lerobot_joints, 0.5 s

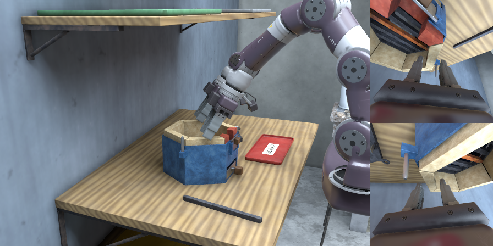R joints -10 16 23 91 42 20 -58, 572 -50 161, 52 32 -80, -52 85 0, 40. L joints -23 7 21 104 -42 37 86, 479 109 164, 43 26 -87, -52 85 0, 40. Torso joints 689. Base. Camera 77 1086 513, 42 -86 -29, -90 -44 -1
{"right_j1.pos": -9.7, "right_j2.pos": 16.2, "right_j3.pos": 22.6, "right_j4.pos": 91.0, "right_j5.pos": 42.1, "right_j6.pos": 19.6, "right_j7.pos": -58.0, "right_grip.pos": 43, "left_j1.pos": -23.1, "left_j2.pos": 7.2, "left_j3.pos": 21.1, "left_j4.pos": 103.6, "left_j5.pos": -42.0, "left_j6.pos": 37.3, "left_j7.pos": 86.4, "left_grip.pos": 43, "t1.pos": 688.8, "forward.pos": 0.0, "left.pos": 0.0, "turn_left.pos": 0.0}

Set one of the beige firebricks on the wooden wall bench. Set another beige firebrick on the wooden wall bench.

{"right_j1.pos": -10.4, "right_j2.pos": 18.0, "right_j3.pos": 24.1, "right_j4.pos": 88.9, "right_j5.pos": 44.5, "right_j6.pos": 17.8, "right_j7.pos": -59.7, "right_grip.pos": 43, "left_j1.pos": -21.9, "left_j2.pos": 8.9, "left_j3.pos": 22.7, "left_j4.pos": 102.7, "left_j5.pos": -44.5, "left_j6.pos": 34.8, "left_j7.pos": 88.3, "left_grip.pos": 43, "t1.pos": 688.8, "forward.pos": 0.0, "left.pos": 0.0, "turn_left.pos": 0.0}
